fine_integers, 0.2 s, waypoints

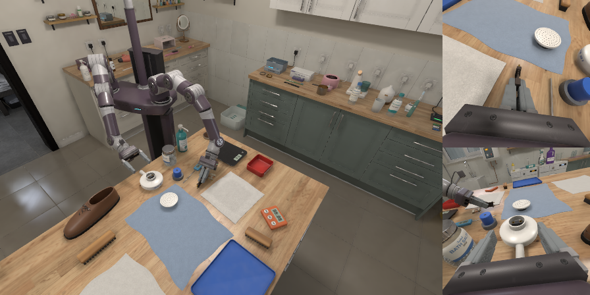R 466 254 85, 36 88 -31, 93 -37 1, 86. L 421 580 34, 72 -14 -68, -19 -98 1, 9. Base. Camera 1187 881 960, -74 -19 -65, -28 96 3
46618,25429,8529,-17486,-11893,-12813,8602,42057,57994,3412,27903,-2636,12274,881,0,0,0

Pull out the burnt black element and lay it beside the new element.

46631,25430,8518,-17481,-11892,-12815,8602,42150,57873,2677,27946,-2699,12273,0,18,-2,0
